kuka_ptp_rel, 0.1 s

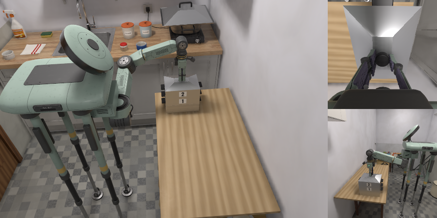R joints -91 107 76 85 74 105 2, 597 392 358, 0 0 -100, -2 100 0, 32. Torso joints 601. Base. Camera 460 -1001 1311, 0 75 -66, 100 -4 -4

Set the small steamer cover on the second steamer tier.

PTP_REL {A1 0.06, A2 -0.13, A3 0.05, A4 -0.01, A5 0.07, A6 -0.09, A7 0.25}
GRIP(46.2)
